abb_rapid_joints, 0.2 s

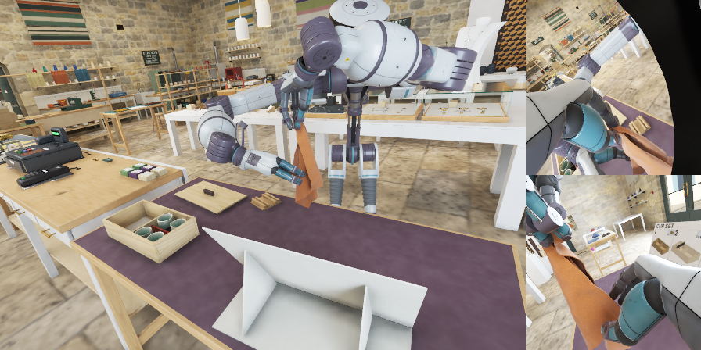R joints 91 62 -80 89 147 -58 -20, 680 -231 1081, -46 67 -59, 78 62 9, 41, tips 21 27 153, 30 89 155, 6 89 155. L joints 113 4 -76 63 131 -93 -74, 660 -217 1243, -11 -10 -99, 74 65 -14, 0, tips 21 -52 153, 31 -66 155, 4 -62 155. Torso joints 503. Base. Camera 1463 -105 1421, -88 -26 -39, -24 97 -11
T_ROB_R: MoveAbsJ [91.2,62.5,-79.6,88.8,146.6,-57.9,-19.5], vmax, fine, tool0;
T_ROB_R: g_MoveTo 41.2;
T_ROB_R: Set_thumb [21.3,27.2,153.3];
T_ROB_R: Set_index [29.6,88.8,154.6];
T_ROB_R: Set_middle [5.9,89.0,154.6];
T_ROB_L: MoveAbsJ [112.7,4.2,-76.4,62.8,130.7,-92.7,-73.8], vmax, fine, tool0;
T_ROB_L: g_MoveTo 0.0;
T_ROB_L: Set_thumb [21.0,-52.3,153.5];
T_ROB_L: Set_index [31.2,-66.3,155.1];
T_ROB_L: Set_middle [3.8,-62.0,155.0];
Set_torso [503.1];
Set_base [0.0,0.0,0.0];

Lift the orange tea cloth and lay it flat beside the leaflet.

T_ROB_R: g_MoveTo 31.7;
T_ROB_R: Set_thumb [21.3,32.1,153.3];
T_ROB_R: Set_index [29.6,84.1,154.6];
T_ROB_R: Set_middle [5.8,84.3,154.6];
T_ROB_L: g_MoveTo 0.3;
T_ROB_L: Set_thumb [24.3,-81.0,141.2];
T_ROB_L: Set_index [29.1,-47.8,146.7];
T_ROB_L: Set_middle [6.4,-51.9,149.4];
Set_base [0.1,0.0,0.0];
